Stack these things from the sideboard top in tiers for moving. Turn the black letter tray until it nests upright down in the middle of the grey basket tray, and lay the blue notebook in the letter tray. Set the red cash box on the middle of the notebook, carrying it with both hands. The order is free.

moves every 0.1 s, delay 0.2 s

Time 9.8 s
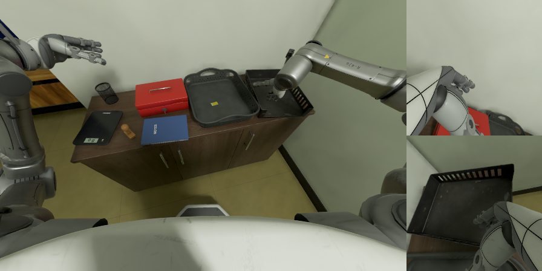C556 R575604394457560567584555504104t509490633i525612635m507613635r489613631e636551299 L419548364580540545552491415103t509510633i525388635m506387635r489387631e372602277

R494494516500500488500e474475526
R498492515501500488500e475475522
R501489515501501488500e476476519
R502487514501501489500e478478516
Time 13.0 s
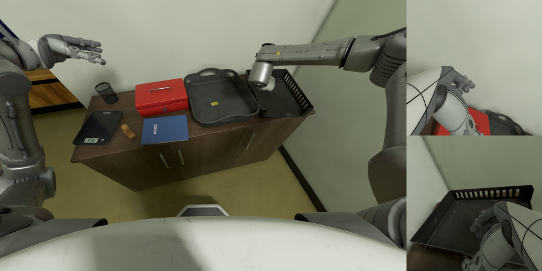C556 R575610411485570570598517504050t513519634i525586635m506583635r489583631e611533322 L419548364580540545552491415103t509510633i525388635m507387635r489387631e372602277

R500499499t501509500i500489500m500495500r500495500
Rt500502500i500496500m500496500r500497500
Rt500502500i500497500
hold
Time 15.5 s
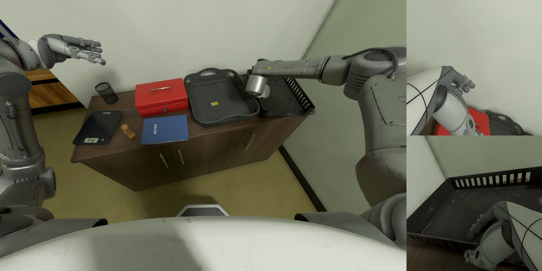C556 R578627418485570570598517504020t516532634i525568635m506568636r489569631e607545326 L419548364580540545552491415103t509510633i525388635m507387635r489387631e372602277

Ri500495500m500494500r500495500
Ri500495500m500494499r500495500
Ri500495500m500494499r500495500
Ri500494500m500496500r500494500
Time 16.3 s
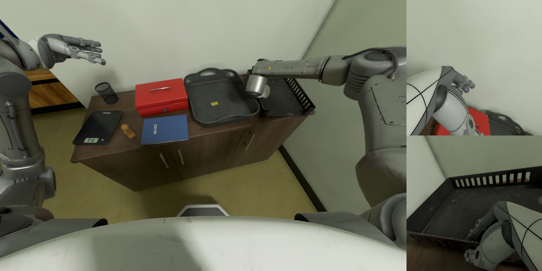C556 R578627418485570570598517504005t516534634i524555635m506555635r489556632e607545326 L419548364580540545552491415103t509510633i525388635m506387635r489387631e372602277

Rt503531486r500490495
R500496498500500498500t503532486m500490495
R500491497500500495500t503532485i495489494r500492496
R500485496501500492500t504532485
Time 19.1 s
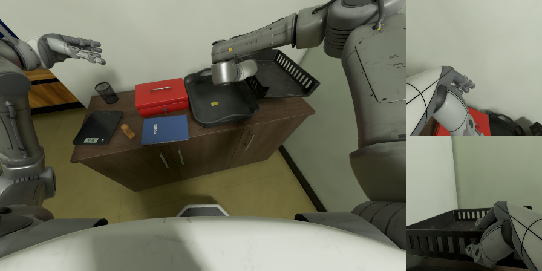C556 R551590409521566572593463508000t517541633i525556635m507553634r488550630e577521334 L419548364580540545552491415103t509510633i525388635m506387635r489387631e373602277

R447494490501497503500t501528487e461500502
R448494490500498503500t501528487
R447495490500498503500t501527488r501497499e460504499
R447498490501497503500t501527488e456501496
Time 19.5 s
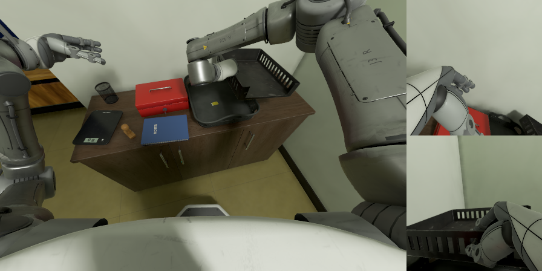C556 R528588406516566573593466511000t517541633i525556635m506553634r488550630e560519336 L419548364580540545552491415103t509510633i525388635m506387635r489387631e373602277

R451503491501497504500t501527488e459503495
R457507491501497504500t501527488
R468508493501498504500t501527488
R479507495500498503500t501527488
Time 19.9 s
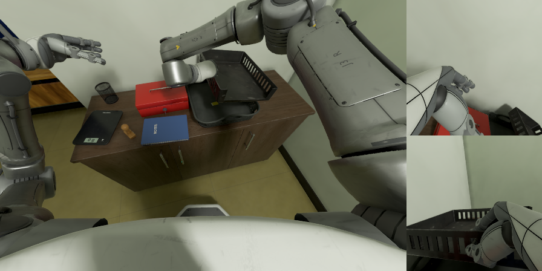C556 R505588402509567574595471514000t517541633i525556635m506553634r489550631e543519335 L419548364580540545552491415103t509510633i525388635m506387635r489387631e373602277

R490503497t501527488i494475486
R497500498t501527488
Rt501527488
Rt501527488
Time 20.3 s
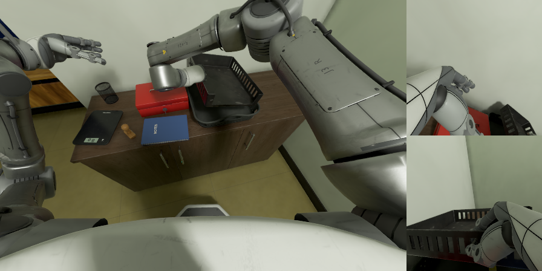C556 R494591400505567574596476516000t517541633i525556635m506553634r489550631e536523334 L420548364580540545552491415103t509510633i525388635m507387635r489387631e373602277

Rt501527488
Rt500527488
Rt500527488
R502498499t500527488
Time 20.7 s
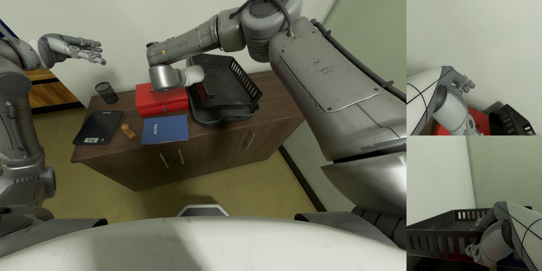C556 R494591400504567574596476516000t517541633i525556635m506553634r489550631e536523334 L419548364580540545552491415103t509510633i525388635m507387635r489387631e373602277

Rt500527488
Rt500527488
Rt500527488
Rt500527488i494474485
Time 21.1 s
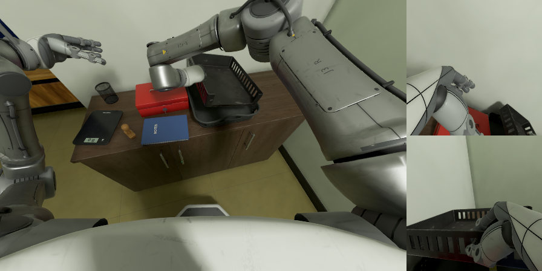C556 R494591400504567574596476516000t517541633i525556635m506553634r489550631e536523334 L419548364580540545552491415103t509510633i525388635m507387635r489387631e373602277

R502501498501500500500t500527488
R504508498t500527488
R505516499501500500500t500527488
R506523499501501501500t500527488
R505526499501501501500t500526488
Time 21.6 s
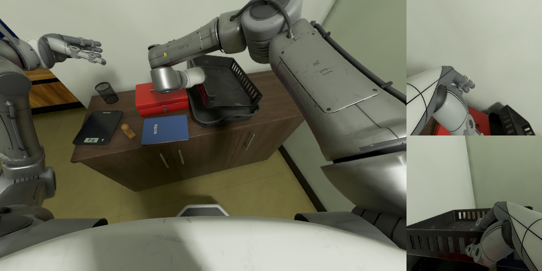C556 R495593400504567574596476516000t517541633i524556635m506553634r489550631e536524334 L419548364580540545552491415103t509510633i525388635m506387635r489387631e373602277

R503526499t500526488
R502524498500500501500t500526488m500494497
R502522498500499502500t500527488
R501520498499499504500t500527488
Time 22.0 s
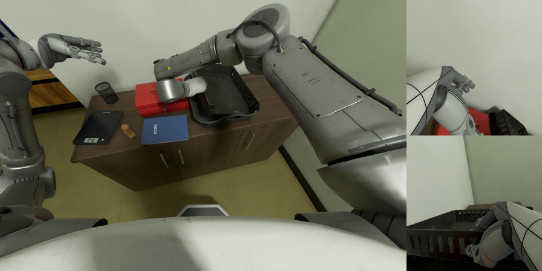C556 R496605401503566575596478515000t517540633i524555635m506552634r489550630e535531335 L419548364580540545552491415103t509510633i525388635m507387635r489387631e373602277

R501517498498499507500t500527488
R501515499497498511500t500527488
R501514499495497515500t500527488
R502514499495497516500t500528488i495477486
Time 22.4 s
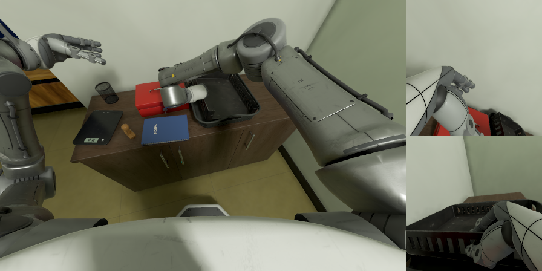C556 R496614400497568573598486517000t517540633i524554634m507553635r489551631e537537336 L420548364580540545552491415103t509510633i525388635m506387635r489387631e373602277

R502513499496497515500t500528488i495478487r500495497
R501513499496498514500t500529487m499495497r500494497
R501513499496498513500t500530487i496481489
R502512499497498511500t500530487
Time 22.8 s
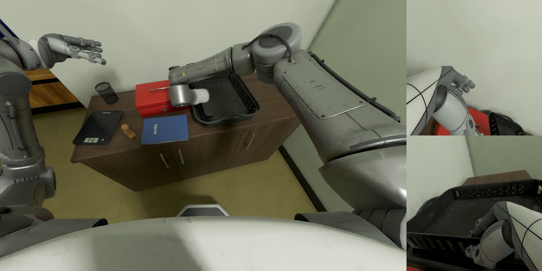C556 R495620400479570568597509521000t517538634i524551633m507553635r489553632e547539338 L419548364580540545552491415103t509510633i525388635m506387635r489387631e373602277

R502508499498499509500t500531486i496483490r500492496
R502505499498499507500t500520493i498490495m500497498r500495498
R500504498t500504499i500499500m500499500r500499500
R500503498499500502500t500501499i500502500m500501500r500500501
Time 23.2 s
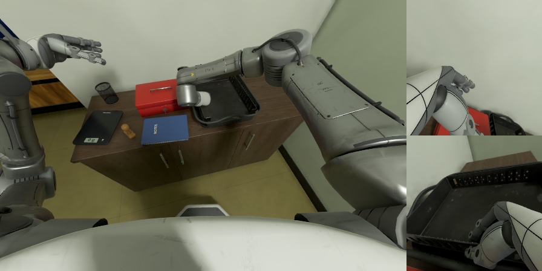C556 R494624400467569565595523523000t516536634i523548632m507553634r489555632e554542339 L419548364580540545552491415103t509510633i525388635m507387635r489387631e373602277

Rt500501499i500502500r500501500
Rt500501500i500502500m500501500
Rt500501500i500502500m500501500r500501499
Rt500497500i500504500m500505500r500504500
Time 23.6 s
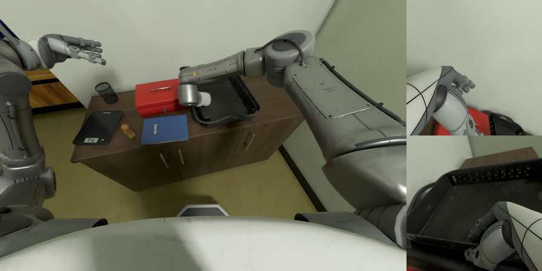C556 R494625400466569564594525523003t516534634i523551633m507554635r489557632e556542339 L419548364580540545552491415103t509510633i525388635m507387635r489387631e373602277

Rt499496499i501510501m500510500r500504498
Rt499497500i501511502m500511500r500511499
Rt500500501i501509502r499512500
Rt500502501i501505502m500502501r499511501
Rr499508501
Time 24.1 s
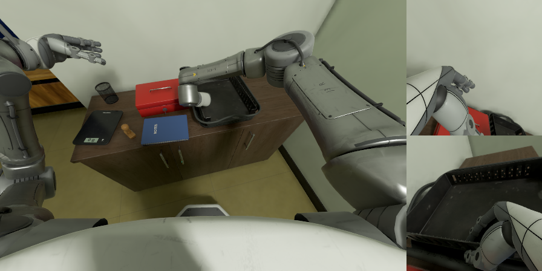C556 R494625400465569564594526523015t515531634i524560634m507564635r489561630e556543339 L419548364580540545552491415103t509510633i525388635m506387635r489387631e373602277

Rt500502500i500502501
Rt500502500i500501500
Rt500502500r500502501
R502497500r500501501 L503501499500500501500
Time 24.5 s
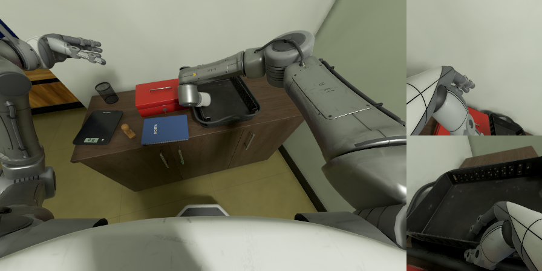C556 R494625400465569564594526523016t516533635i525566636m507566636r488570630e556542339 L419548364580540545552491415103t509510633i525388635m506387635r489387631e373602277

R502490500r500500501 L507506500499501503500
R502482500r500498501 L513514500497502506500
R501473499r500496500 L519522500495503509500
R503466499t500498500i500502500m500502500r500499500 L525529501494504512500
R506458500501498499500t499494500i500506500m500506500r500504500 L529534502493504514500
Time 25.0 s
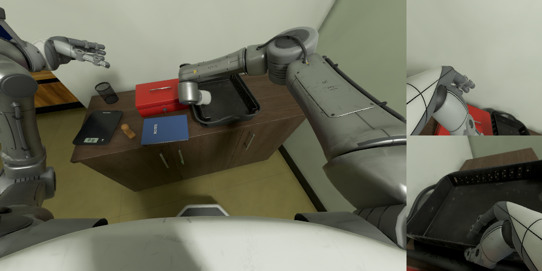C556 R495622400465569564594526523015t516535635i525566635m507566636r489570631e557540339 L422552364579544543551491414103t509510633i525388635m506387635r489387631e373602277

R514461500501494498500t499491499i500509500m500509500r500508500 L532537502492504515500
R527473501502488497500t498490500i500510500m500511500r500510500 L533538502492505516500
R538486502503483496500t498490500i500510500m500511500r500510500 L533538502491505516500
R543493503503482495500t498490500i500511500m500511500r500511500 L533538502491505516500
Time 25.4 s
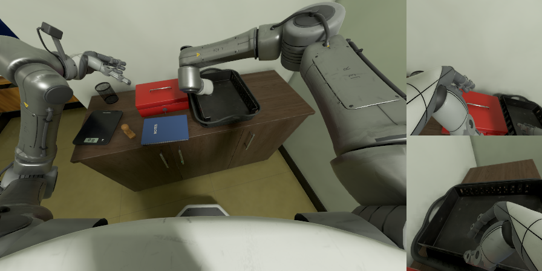C556 R497606400464569563593524527027t515529634i525572635m507572636r488573631e563529338 L433567365571563533548492413103t509510633i525388635m506387635r489387631e373601279

R543495503503482495500t498490500i500511500m500510500r500511500 L532538502492505515500
R542495502503482495500t498489500i500511500m500510500r500511500 L532539502492505515500
R542495501503482495500t498489500i500511500m500511500r500510500 L532539502492505515500
R542494502503482495500t499492499i500508500r500508500 L533539502492505516500
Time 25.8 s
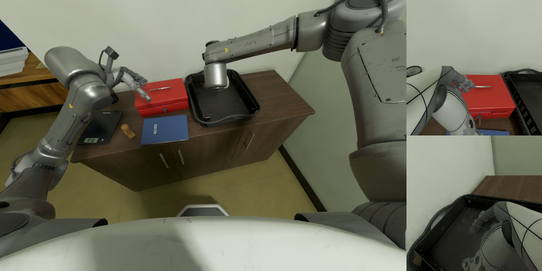C556 R513602401453569556585516551053t513516634i525586635m507586636r488587631e583522333 L446585365556581519543492410103t509510633i525388635m506387635r489387631e377599287

R542495502503482495500 L533539502492505516500
R542494502503482495500 L533539502492505515500
R542494502503482495500t500499500e534491476 L531538502492504514500
R542494503504482496500e529489476 L526536501494504512500
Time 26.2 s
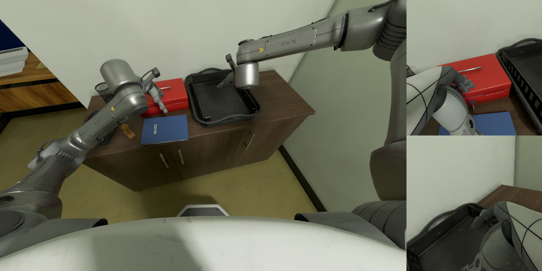C556 R530600402445570545569507572075t511505634i525597636m507596636r488598632e603518324 L459603366536593505539490408103t509510633i525388635m506387635r489387631e386599297

R541494503504482496500 L519532501496503509500
R540494503503482495500 L509524500498501505500
R538494503503483495500 L503515499
R535493502503484496500 L499507499500500500500
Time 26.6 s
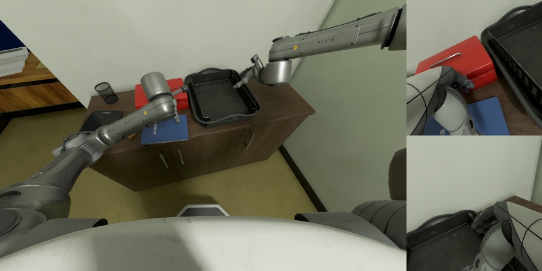C556 R548598403440573533547499588076t511504634i525597636m507597636r488598632e616514313 L469619367519598495535488407103t509510633i525388635m507387635r489387631e397601305

R530494502503486496500
R521495501502490497500
R512498500501494498500
R505498499
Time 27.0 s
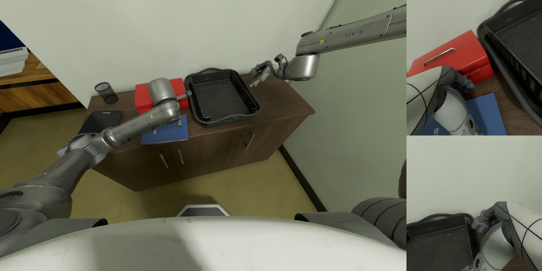C556 R563596404438575522525492597076t511504634i525597636m507597636r488598632e618507309 L470623367517598494535488407103t509510633i525388635m507388635r489387631e398602304

R501499499
L500499499m500499500
hold
hold
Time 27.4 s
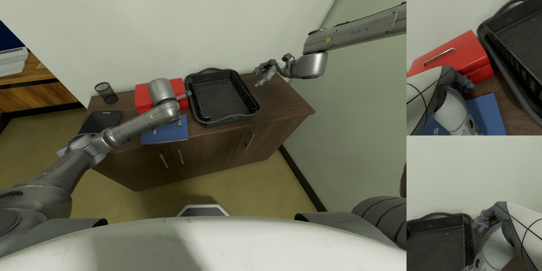C556 R567596404438576519519491598076t511504634i525597636m507597636r488598632e618505308 L470623367517598494535488407103t509510633i525388635m507388635r489387631e398603304

hold
R497499499 L499499499
L499498499
hold
R499499499
hold
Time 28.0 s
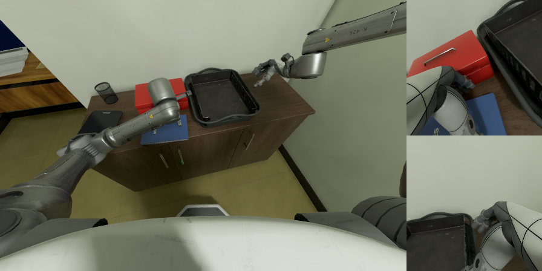C556 R566596404438576519519491598076t511504634i525597636m507597636r488598632e617505309 L470623367517598494535488407103t509510633i525388635m506387636r489387631e398602304

hold
L499506500
L499513501
L500517500
L500516499
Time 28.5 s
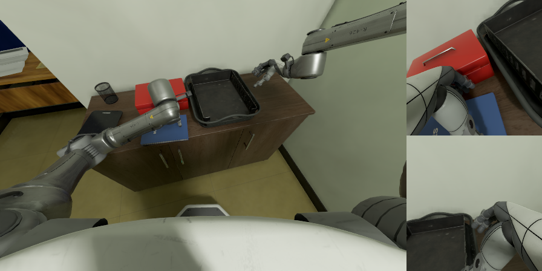C556 R566596404438576519519491598076t511504634i525597636m507597636r488598632e617505309 L470624367517598494535488407103t509510633i525388635m506388636r489387631e398603304

L501511494m501498499e498503496
L501505488
L502500484
L502499483
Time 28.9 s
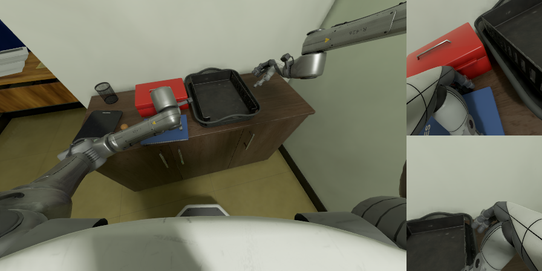C556 R566596404438576519519491598076t511504634i525597636m507597636r488598632e617505309 L470630365517598494536489407103t509510633i525388635m507387635r489387631e397605301

L502499483
L502499484r500503501
L501499485r499504501
L501498487t500497501i500502501m500503501r499503501
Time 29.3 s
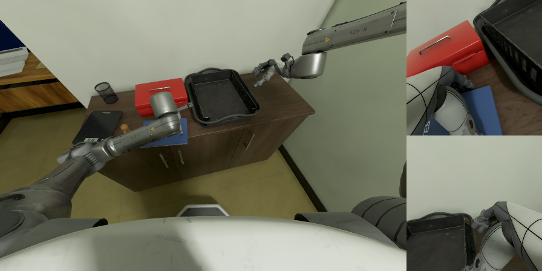C556 R566596404438576519519491598076t511504634i525597636m507597636r488598632e617505309 L471630359517598494535488407103t509510633i525388635m507387635r489384631e397607299

L501494491502501500500t501494501i500505501m500506501
L500490494505502501500t501491500i500508500m500509500r500501500
L498487493509503502500t502490500i500508500m500510500
L496486490512504502500t502491500i500506499m500498500
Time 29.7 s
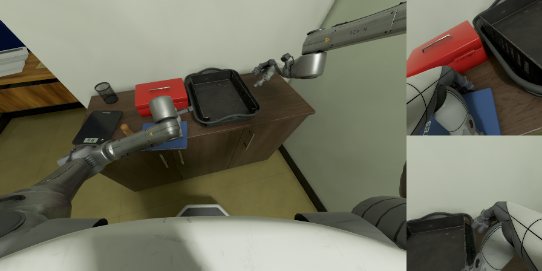C556 R566596404438576519519491598076t511504634i525597636m507597636r488598632e617505309 L471629354517598496534490407097t509505634i525394637m507391636r488386631e396609297

L494489486515504502500t502490500i500506499m500494500e484497488
L493493483517505503500t502490500i500508499e481499484
L492495481517505503500t502489500i500509500e480501480
L492495480517505503500t502490500i500510500e481502477
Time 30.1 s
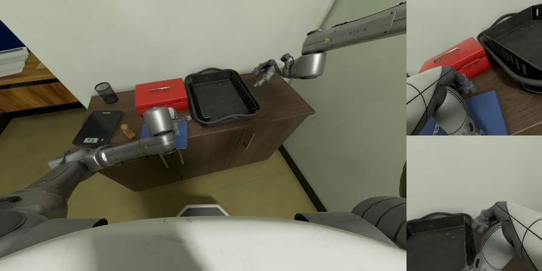C556 R566596404438576519519491598076t511504634i525597636m507597636r488598632e617505309 L470624351514598515529510405079t512492634i525403636m507391636r488387631e392608294

L492495480517505502500t502490500i500510500e480501476
L492497480517505502500t501492500i500510500
L491497481517505503500t501493500i500510500
L491497481517506503500t499504500i500501500m500501500r500501500
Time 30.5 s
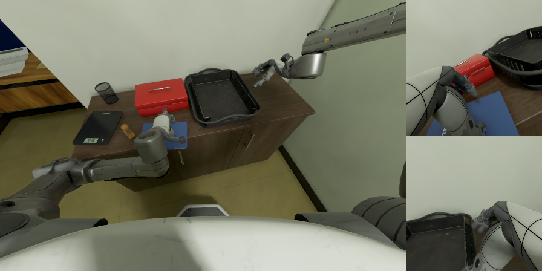C556 R566596404438576519519491598076t511504634i525597636m507597636r488598632e617505309 L466621344512592538521535409060t514480634i525416635m507390635r489387631e384608285

L491498479517506503500t500495499i500504499m500505500r500502501
L491498478517505503500t500503500i500502500m500501500r500502500e479493472
L490499478517505503500t500498500i500504500m500503500r500505500e479490473
L489501477517505503500i500503501m500505500r500507500e479489472
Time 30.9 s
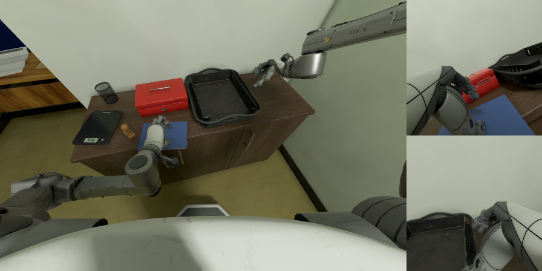C556 R566596404438576519519491598076t511504634i525597636m507597636r488598632e617505309 L463619336512580559512558419052t514476634i525422635m507393635r489388632e375608273

L489502476517505502500t500499500i500503500m500509500r500509500e480488473
L489502476517506502500m500510500r500510500
L488503477517506503500t500499500m500511500r500511500
L489506478516505503500m500511500r500511500
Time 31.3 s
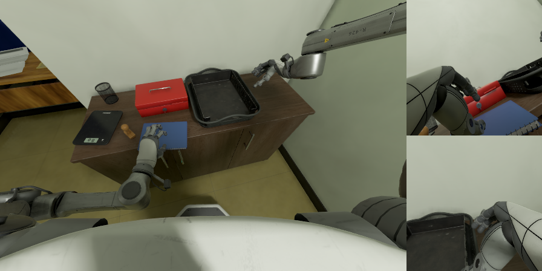C556 R566596404438576519519491598076t511504634i525597636m507597636r488598632e617506309 L458619327514563576504577436047t514476634i525426636m507400635r489397631e367605261

L491515482513504502500m500511500r500511500
L494524487510504502500t500499500m500510500r500510500
L496525492506503502500t500498500m500510500r500510500
L498519496504501501500t500498500r500510500e503505502
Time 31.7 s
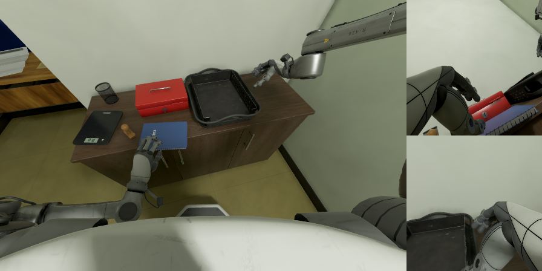C556 R566596404438576519519491598076t511504634i525597636m507597636r488598632e617506309 L454622319518546587498589454039t514476634i525427635m507414636r489412631e362600253

L499510498t500497500m500505500r500505500
Lt500497499i500502499m500502499r500505500
Lt501485497i499509498m500504499r500504500
Lt500500501i500499500m500503500r500503500
